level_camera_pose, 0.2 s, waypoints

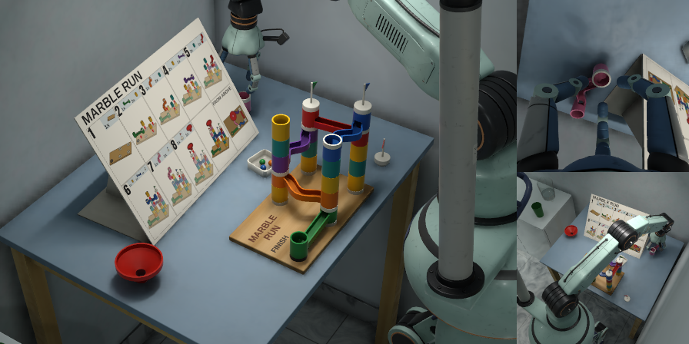R -46 1114 1636, -4 100 -4, -49 -6 -87, 48, tips 0 -32 147, 28 16 146, -28 16 146. Base. Camera 1202, -1 65 76, 100 1 0
R489778659496600496451494413048t500500500i500500500m500500500 B500500500

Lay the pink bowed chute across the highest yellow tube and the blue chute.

R489780659496600496451494413049t500500499m500501500
